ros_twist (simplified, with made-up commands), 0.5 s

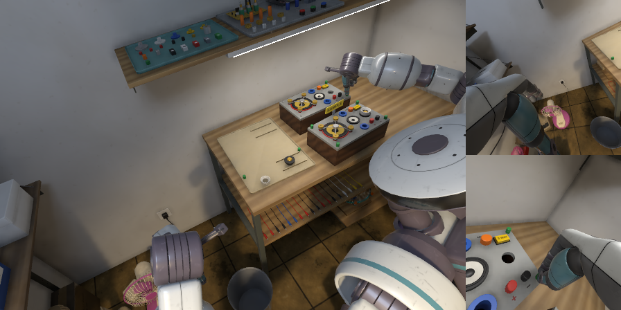R 672 -686 143, 3 -9 -100, 21 -97 9, 0, tips 21 47 153, 25 62 154, 9 55 87. L 511 459 292, 0 0 -100, -100 0 0, 119, tips 21 14 152, 30 -130 154, 6 -130 154. Base. Camera 130 503 944, 59 -42 -69, -69 -71 -16

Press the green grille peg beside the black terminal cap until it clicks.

right_twist: {linear: {x: -0.001, y: 0.008, z: 0.027}, angular: {x: 0.00, y: 0.00, z: 0.00}}
right_gripper: {position: 0.000}
right_thumb: {thumb_x: -0.002, thumb_y: -0.007, thumb_z: 0.002}
right_index: {index_x: -0.001, index_y: 0.004, index_z: 0.002}
right_middle: {middle_x: 0.000, middle_y: 0.000, middle_z: 0.000}
left_twist: {linear: {x: 0.000, y: 0.000, z: 0.000}, angular: {x: 0.00, y: 0.00, z: 0.00}}
left_gripper: {position: 0.119}
left_thumb: {thumb_x: 0.000, thumb_y: 0.000, thumb_z: 0.000}
left_index: {index_x: 0.000, index_y: 0.000, index_z: 0.000}
left_middle: {middle_x: 0.000, middle_y: 0.000, middle_z: 0.000}
cmd_vel: {linear: {x: 0.000, y: 0.000}, angular: {z: 0.000}}
